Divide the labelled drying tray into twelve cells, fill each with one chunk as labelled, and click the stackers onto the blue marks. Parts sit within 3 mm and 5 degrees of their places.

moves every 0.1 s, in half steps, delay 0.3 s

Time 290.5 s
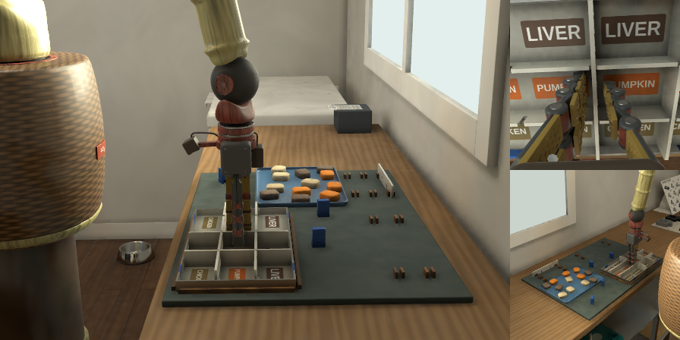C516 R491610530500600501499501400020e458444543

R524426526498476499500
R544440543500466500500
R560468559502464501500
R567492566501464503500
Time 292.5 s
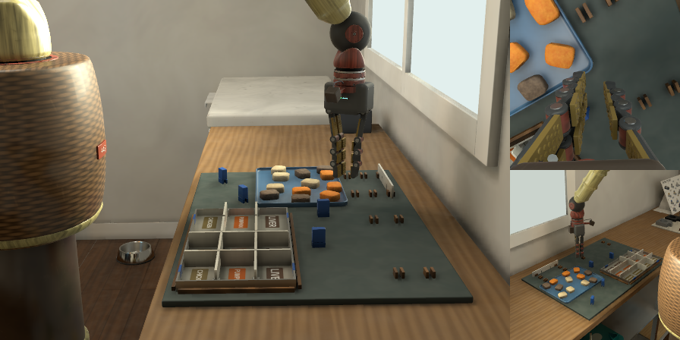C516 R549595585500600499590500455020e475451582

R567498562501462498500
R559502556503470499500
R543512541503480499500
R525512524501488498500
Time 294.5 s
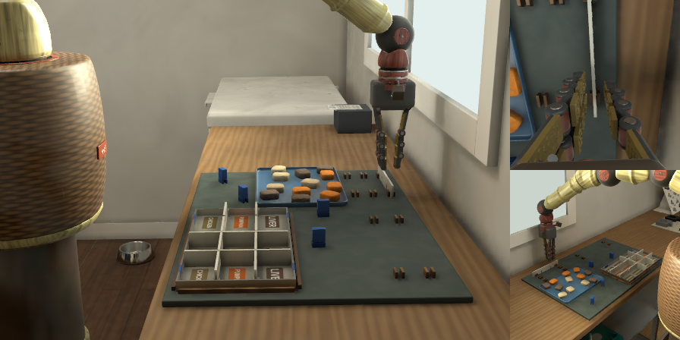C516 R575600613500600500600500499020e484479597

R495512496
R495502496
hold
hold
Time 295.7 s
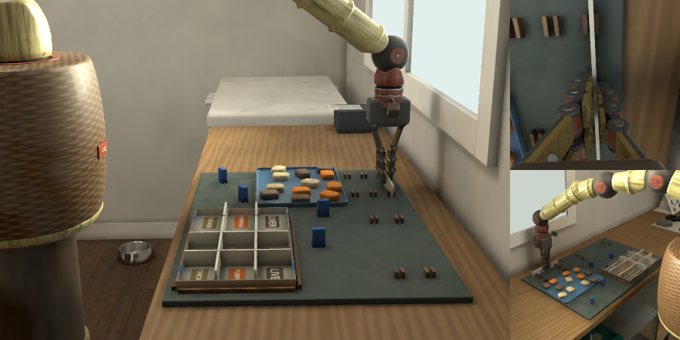C516 R575610620501600500600499499004e485489601

R440460452502530501500
R431484444499536502500
R428498440499538502500
R430496441499538502500
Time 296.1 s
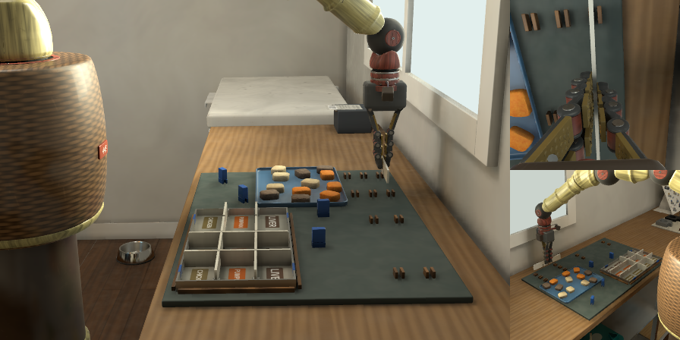C516 R571599617502600500600498492003e483473599

R429494443501538503500
R428496440501538503500
R428496440499538502500
R428496440499538502500
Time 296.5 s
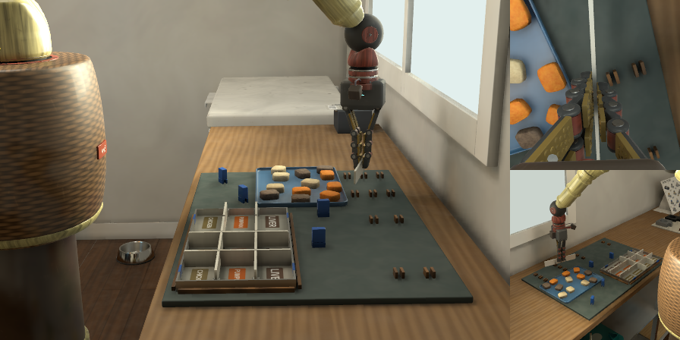C516 R557597605502600500594499465003e478458593

R427496442499538502500
R428496440499538502500
R430496441499538502500
R430496441499538502500
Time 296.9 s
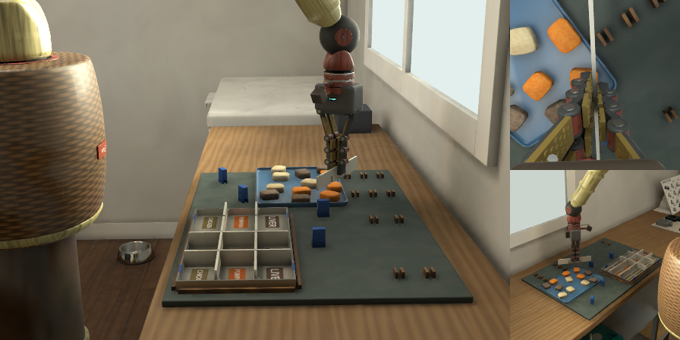C516 R542597592501600500580499440003e473449586

R427496442500538500500
R427496442500536500500
R430496441501536503500
R430496441501538503500
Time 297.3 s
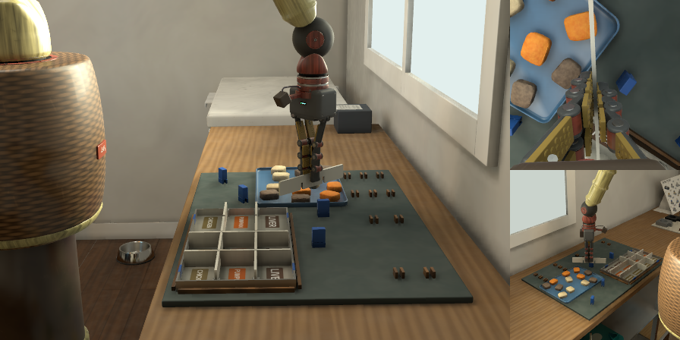C516 R527597580501600500560500420003e468442579

R428498440499538502500
R430496441500538500500
R429498443500538500500
R431500444499536502500
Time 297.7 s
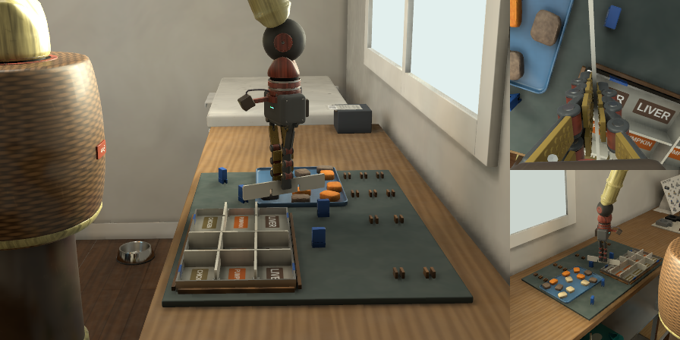C516 R512597567500600501536501407003e463436571

R440508452499528502500
R459514465500520500500
R477512483
hold
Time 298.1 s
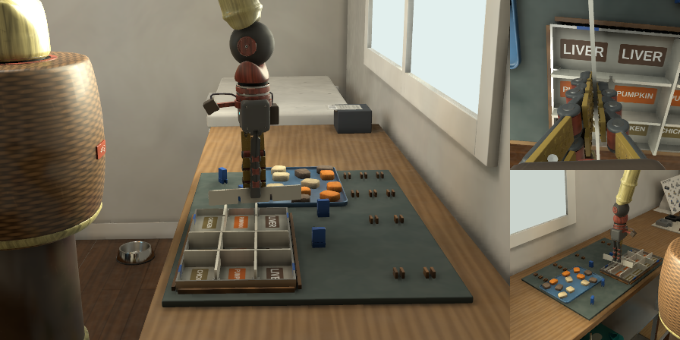C516 R497598555501600501508501400003e457433562

R497496501497500501500
hold
hold
R499518502
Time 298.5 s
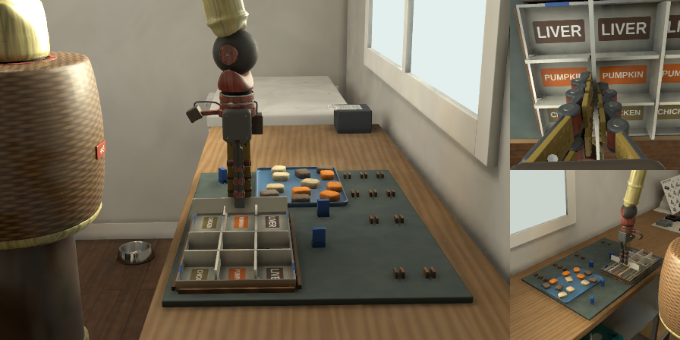C516 R492600550501600501499501400003e456434558

R498538504
R498540504
R501526503
R498518499
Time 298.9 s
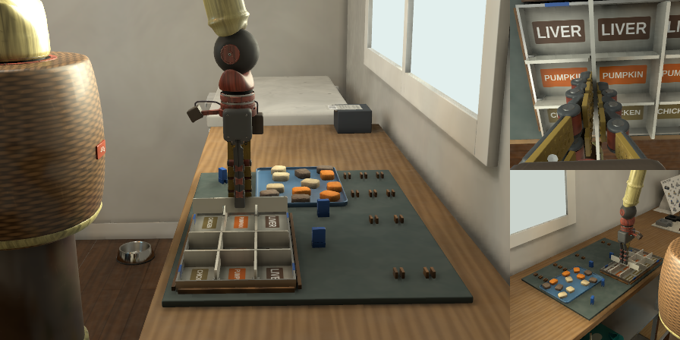C516 R492601551500600501499501400003e457435558

R498516499
R498510499
hold
hold
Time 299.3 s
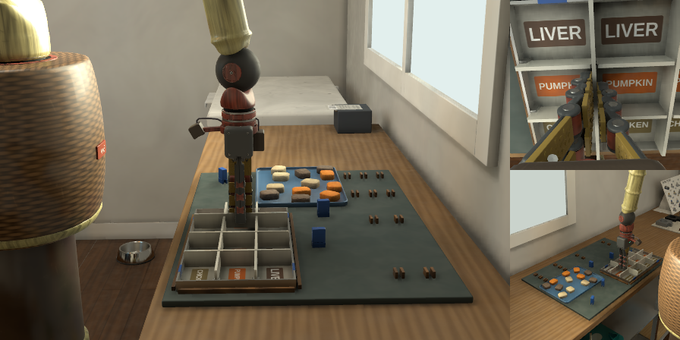C516 R492609551500600501499501400003e460441558

R497504501500500500514
hold
hold
hold
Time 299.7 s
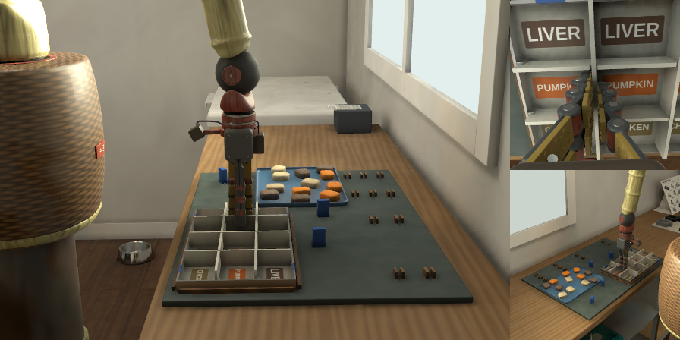C516 R492610551500600500499500400003e461442558

hold
R496494498501500498500
R496480500501500498532
R497456501
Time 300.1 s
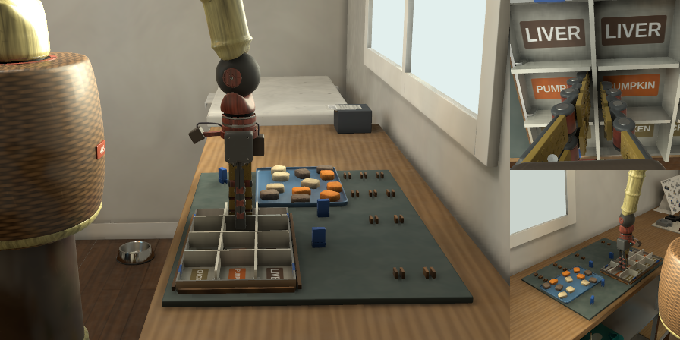C516 R492611551500600501499501400016e461443558

R508444521500498500500
R524450554500494500500
R534468582499492502500
R540486594500490500500
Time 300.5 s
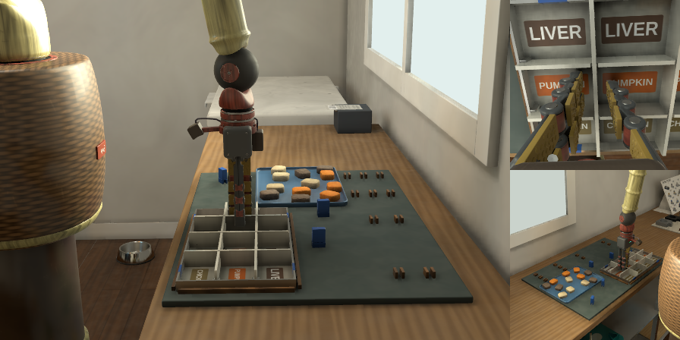C516 R492607551501600501499501400030e459439558

R538496597500490500500
R537498597500492500500
R537496595503492499500
R537496595503490499500
